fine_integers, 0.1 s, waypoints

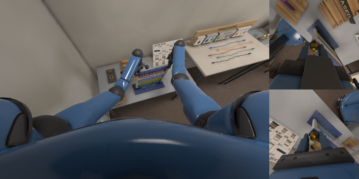R 670 -356 350, 0 0 -100, -91 42 0, 37. L 586 -37 350, -1 0 -100, 78 -62 -1, 37. Base. Camera 91 -2 1039, 43 -1 -90, -3 -100 0
67023,-35555,34990,16855,-26495,-8,3685,58624,-3681,35016,-28245,-13670,65,3697,0,0,0

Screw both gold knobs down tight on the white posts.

67148,-35608,34978,20434,-23842,-2,3685,58589,-3658,34948,-26034,-17532,75,3697,-7,7,1
